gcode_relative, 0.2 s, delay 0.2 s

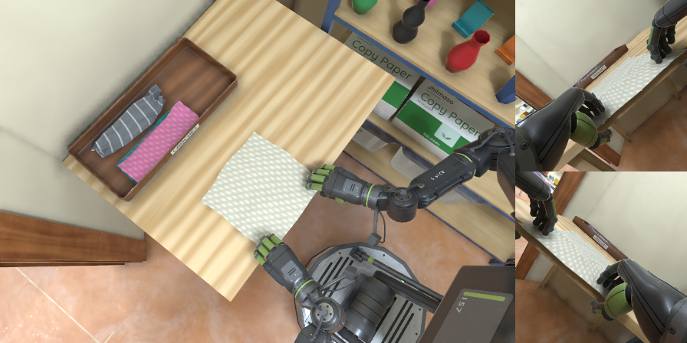R 434 -134 2, 45 10 -89, 87 19 46, 35, tips 15 23 124, 21 72 126, 4 73 125, -12 69 122, -28 71 109. L 438 60 3, 43 -9 -90, -87 21 -44, 36, tips 15 -23 124, 21 -74 125, 4 -73 125, -13 -71 122, -28 -73 109. Base. Camera 458 121 933, 14 -21 -97, -81 -59 1

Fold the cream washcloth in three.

T1 G91 G1 X0.6 Y0.2 Z-2.3 A1.4 B-5.1 C-0.1 S29.0
T1 M100 (thumb) -0.1 0.9 0.0
T1 M100 (middle) 0.0 -1.1 0.0
T1 M100 (ring) 0.0 -1.7 0.0
T1 M100 (little) 0.0 -1.7 0.1
T2 G91 G1 X1.5 Y-0.5 Z-1.0 A-1.4 B-5.4 C0.1 S28.4
T2 M100 (thumb) 0.2 -6.1 -1.0
T2 M100 (index) 0.0 1.1 0.2
T2 M100 (middle) 0.0 -0.2 -0.2
T2 M100 (ring) 0.0 2.8 1.0
T2 M100 (little) 0.0 1.9 0.0
